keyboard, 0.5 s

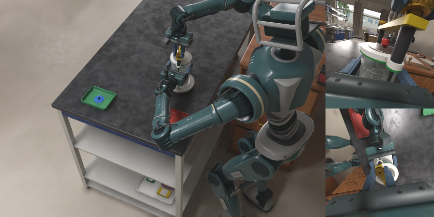R 42 1159 1314, 0 100 0, -90 0 43, 24. L 55 1267 1373, 41 -1 91, 91 0 -41, 89. Base. Camera 1415, -2 76 65, 100 3 0

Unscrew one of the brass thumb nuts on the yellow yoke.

R> a1 q64 x10 L> x9
